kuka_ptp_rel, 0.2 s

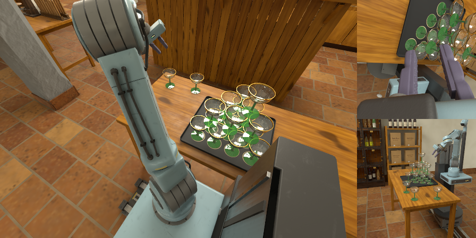R joints 22 22 -26 85 -53 87 -12, 360 -411 396, -39 -44 -81, -67 -47 58, 27. Torso joints 462. Base. Camera -23 117 706, 31 -57 -76, -88 -48 0

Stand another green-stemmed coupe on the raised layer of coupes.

PTP_REL {A1 1.43, A2 4.94, A3 5.54, A4 -2.86, A5 1.28, A6 -0.18, A7 3.58}
